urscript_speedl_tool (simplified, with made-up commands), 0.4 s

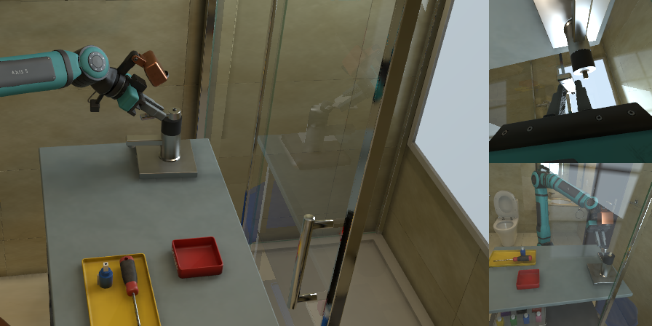R -98 1072 1683, 76 61 22, -28 0 96, 19. Base. Camera 2104, 6 58 81, 99 -11 0

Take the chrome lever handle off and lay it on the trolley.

speedl(in_tool([0.114, -0.156, 0.058, -0.33, -0.03, -0.25]), a=5)
rq_move(255)
set_base([0.000, 0.000, 0.000])
